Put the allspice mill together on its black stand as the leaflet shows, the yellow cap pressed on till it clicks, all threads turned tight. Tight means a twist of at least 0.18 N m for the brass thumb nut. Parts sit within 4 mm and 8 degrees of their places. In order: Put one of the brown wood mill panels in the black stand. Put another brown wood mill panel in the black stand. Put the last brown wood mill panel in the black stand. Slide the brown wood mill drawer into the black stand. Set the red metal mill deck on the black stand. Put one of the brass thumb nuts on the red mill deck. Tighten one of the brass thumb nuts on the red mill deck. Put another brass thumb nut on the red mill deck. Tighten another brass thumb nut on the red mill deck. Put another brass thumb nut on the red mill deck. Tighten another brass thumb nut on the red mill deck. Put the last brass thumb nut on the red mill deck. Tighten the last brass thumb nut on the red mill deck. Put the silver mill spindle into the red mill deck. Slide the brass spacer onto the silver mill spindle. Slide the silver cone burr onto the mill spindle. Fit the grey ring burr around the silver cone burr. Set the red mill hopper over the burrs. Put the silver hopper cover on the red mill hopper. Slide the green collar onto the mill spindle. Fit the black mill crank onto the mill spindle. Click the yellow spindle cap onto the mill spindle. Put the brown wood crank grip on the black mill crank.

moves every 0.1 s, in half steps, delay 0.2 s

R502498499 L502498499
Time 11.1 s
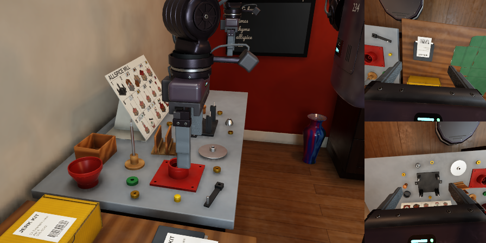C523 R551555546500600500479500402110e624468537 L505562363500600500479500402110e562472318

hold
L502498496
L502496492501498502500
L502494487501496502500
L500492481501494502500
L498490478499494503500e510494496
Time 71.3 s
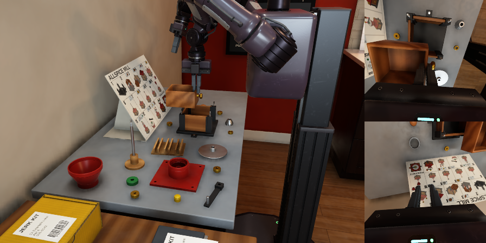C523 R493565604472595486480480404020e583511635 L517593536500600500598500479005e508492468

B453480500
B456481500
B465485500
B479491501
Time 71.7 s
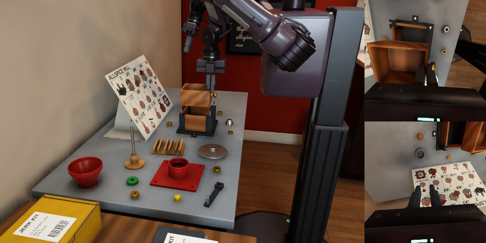C523 R511565608472595486481480404020e601511638 L535593539500600500598500479005e525491471

hold
hold
hold
L504496500
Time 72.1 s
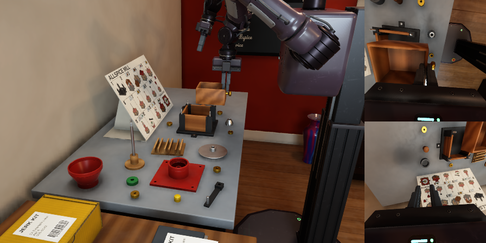C523 R522565609472595486481480404020e610510640 L545593541500600500598500479005e535492473

hold
hold
hold
hold
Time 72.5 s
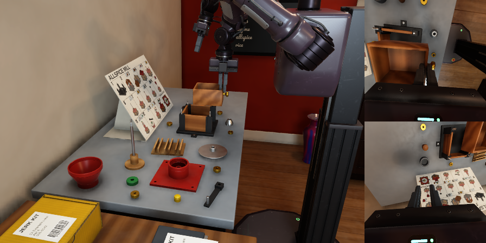C523 R521565609472595486481480404020e610511640 L544593541500600500598500479005e535492473

hold
hold
L506506501
L509516506501502502500
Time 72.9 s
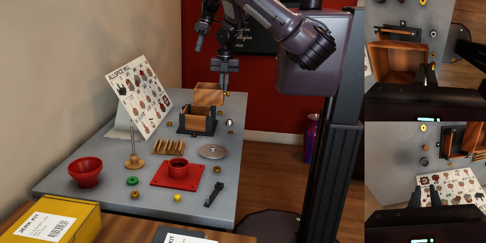C523 R521565609472595486481480404020e610511640 L544593541500600500598500479005e535492473

L507532507501504502500
L503540505
L502536503500502500500
L502522499
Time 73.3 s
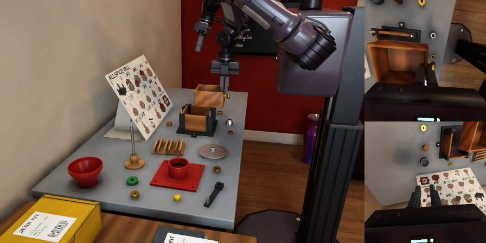C523 R521565609472595486481480404020e610511640 L545597543499600500597501478005e535494476

L502508496
L502500496
hold
hold
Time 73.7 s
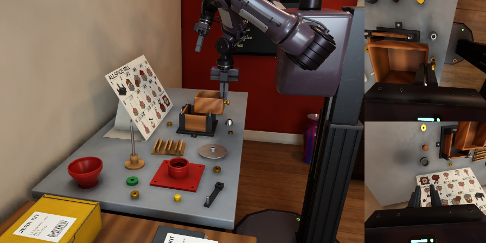C523 R521565609472595486481480404020e610511640 L545603543500600500597500477005e533497478

hold
L502502499
L503506501
L503508501
L502510499
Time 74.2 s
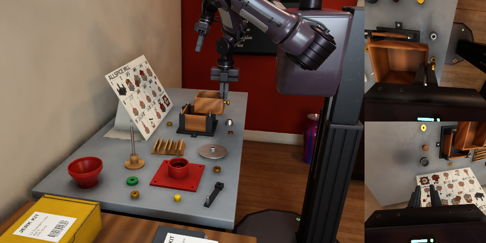C523 R521565609472595486481480404020e610511640 L546603543500600500597500477005e533497478

L501510497
L501506497
L501502497
hold
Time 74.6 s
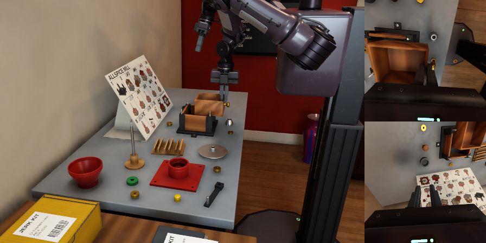C523 R521565609472595486481480404020e610511640 L546605544500600500597500477005e533498480

hold
hold
L503518498
L503538498
L503554498
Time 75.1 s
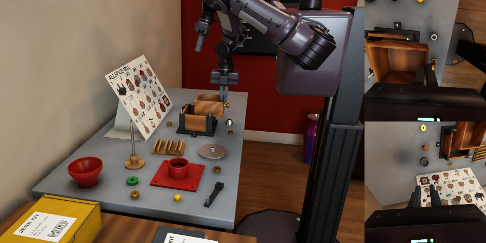C523 R521565609472595486481480404020e610511640 L546606544500600500597500477005e532499480

L499560498
L487550501
L472532503499500503500
L464516506
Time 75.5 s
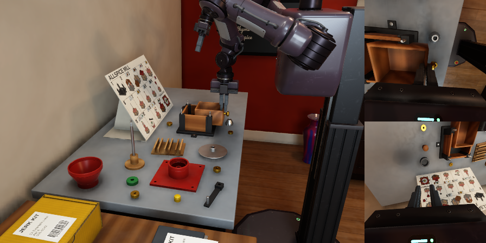C523 R521565610472595486481480404020e610511640 L545619544500600500597500477005e530507485

L464504506
L471498506
L479500504500500500515
L490500499
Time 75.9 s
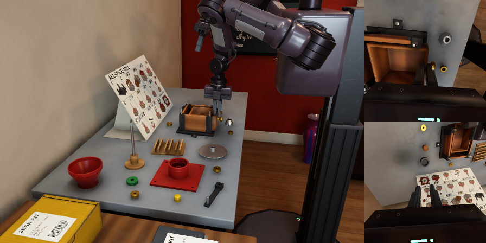C523 R521565609472595486481480404020e610511640 L538622545499600499597501477005e529508486

L498500497
hold
hold
hold
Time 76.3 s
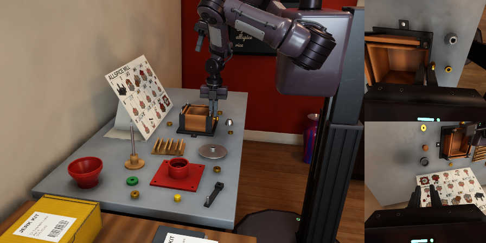C523 R521565609472595486481480404020e610511640 L535622546500600499597500476005e529509486

L502498499
hold
hold
hold
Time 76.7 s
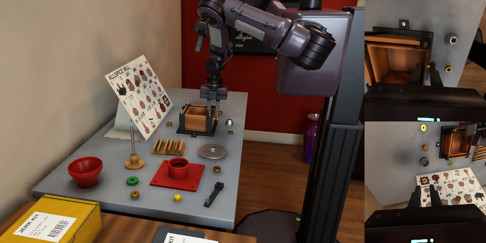C523 R521565609472595486481480404020e610511640 L535623546499600499597501477020e529509486

L501480497
L501458497500500500540e508472490
L500436493500500500540e513458480
L498424482500500500540
